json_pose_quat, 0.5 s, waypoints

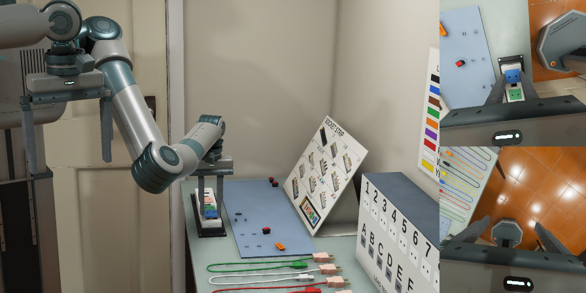R 626 -15 434, 0 0 -100, 0 -100 0, 128. L 201 517 67, 0 0 -100, -39 -92 0, 39. Base. Camera 1716 -318 803, -83 47 -30, 49 87 1
{"right": {"position": [0.626, -0.015, 0.434], "rotation": [0.001, 1.000, 0.000, -0.001], "gripper": 0.128}, "left": {"position": [0.201, 0.517, 0.067], "rotation": [0.000, 0.980, -0.198, -0.001], "gripper": 0.039}, "base": [0.000, 0.000, 0.000]}

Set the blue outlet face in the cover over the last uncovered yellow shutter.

{"right": {"position": [0.626, -0.014, 0.434], "rotation": [0.000, 1.000, 0.000, -0.001]}, "left": {"position": [0.202, 0.518, 0.061], "rotation": [0.000, 0.980, -0.197, -0.001], "gripper": 0.033}, "base": [0.000, 0.000, 0.001]}
